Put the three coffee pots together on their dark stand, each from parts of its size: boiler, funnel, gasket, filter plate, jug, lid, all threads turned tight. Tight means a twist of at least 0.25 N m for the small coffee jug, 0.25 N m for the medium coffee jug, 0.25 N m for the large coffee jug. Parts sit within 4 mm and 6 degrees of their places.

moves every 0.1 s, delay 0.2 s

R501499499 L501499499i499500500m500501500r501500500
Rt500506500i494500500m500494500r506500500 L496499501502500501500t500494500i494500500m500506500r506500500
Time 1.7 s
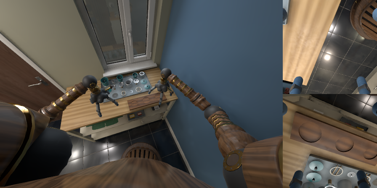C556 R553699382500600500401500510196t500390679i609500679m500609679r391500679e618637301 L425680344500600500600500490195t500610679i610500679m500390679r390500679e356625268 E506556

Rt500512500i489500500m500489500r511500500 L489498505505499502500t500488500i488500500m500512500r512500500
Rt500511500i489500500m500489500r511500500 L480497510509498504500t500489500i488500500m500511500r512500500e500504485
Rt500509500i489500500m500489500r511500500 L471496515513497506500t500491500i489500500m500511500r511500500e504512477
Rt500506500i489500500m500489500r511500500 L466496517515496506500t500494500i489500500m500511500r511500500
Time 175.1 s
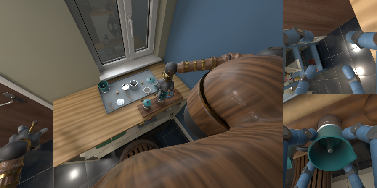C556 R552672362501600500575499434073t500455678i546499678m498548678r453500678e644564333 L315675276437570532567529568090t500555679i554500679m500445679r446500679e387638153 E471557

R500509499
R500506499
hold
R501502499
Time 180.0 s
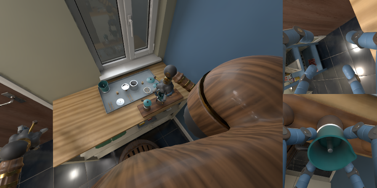C556 R552676362500600500600500499079t500452678i549500678m499551678r451500678e631635301 L315675276437571532567529568090t500555679i554500679m500445679r446500679e387638154 E471557

R501482499500488500500t500497500m501501500r497500500e518464519
R501490499500481500500e514471514
R501497499499474501500m500499500r500500501e510478509
R501499499499464501500
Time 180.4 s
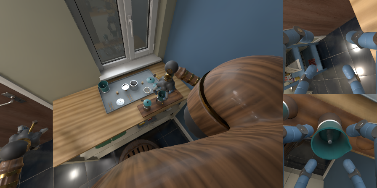C556 R552668362501600500599499512091t500445679i555500678m500556679r445500678e638622309 L315675276437570532567529568090t500555679i554500679m500445679r446500679e387638153 E471557

R501499499500455500500
R501500499500452500500e511470511
R500500499500451501500
R500499499500451501500
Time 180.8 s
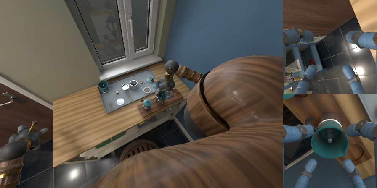C556 R552668362501600500575499566091t500445679i555500678m500555679r445500679e643611313 L315675276437570532567529568090t500555679i554500679m500445679r446500679e387638153 E471557

R500499499500451500500e506472511
R500499499500451500500
R501499499500451500500e504472510
R501499499500451501500
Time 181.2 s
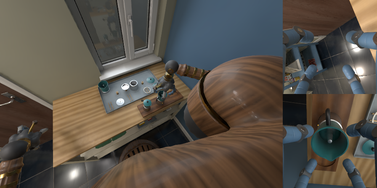C556 R552668362501600500499500600090t500445679i555500678m500555679r445500679e647595319 L315675276437570532567529568090t500555679i554500679m500445679r446500679e387638153 E471557

R500499499499451501500
R500500499500451500500e500474511
R501500499500451500500
R501499499500450500500
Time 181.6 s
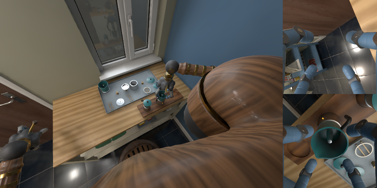C556 R552668362500600500438500578090t500445679i555500678m500555679r445500679e648586322 L315675276437570532567529568090t500555679i554500679m500445679r446500679e387638153 E471557

R500499499500450500500
R500499499500451500500e498474510
R501499499500451500500
R500499499500451500500
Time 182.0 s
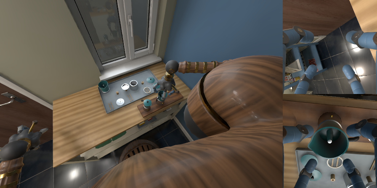C556 R552668362500600500400500503090t500445679i555500678m500555679r445500679e647572327 L315675276437570532567529568090t500555679i554500679m500445679r446500679e387638153 E471557

R500500499500451500500
R501499499500452500500
R501499499500453500500e495478508
R500499499500453501500
